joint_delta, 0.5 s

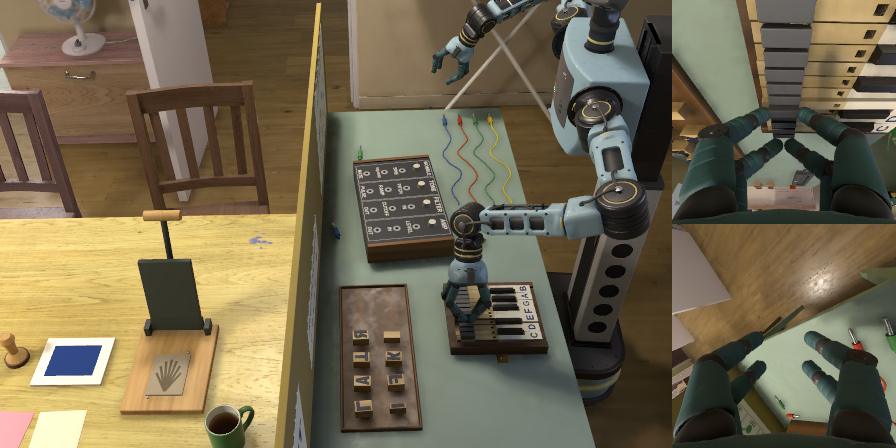R joints 65 104 -76 136 64 -62 -111, 400 -395 131, 44 -11 -89, -78 44 -44, 42, tips 19 -29 131, 19 29 131, -19 29 131, -19 -29 131. L joints 70 96 -90 113 62 -82 29, 345 540 64, -4 41 -91, -99 -10 0, 26, tips 19 21 131, 19 -21 131, -19 -8 126, -19 8 127. Torso joints 679. Base. Camera 464 1571 1264, 12 -73 -67, -99 -12 -4

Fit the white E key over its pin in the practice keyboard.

R500500500500500500500501i500501500m500500500r500500500 L493487496487499501496486t500499500i500502500m500500500r500499500 B500500500
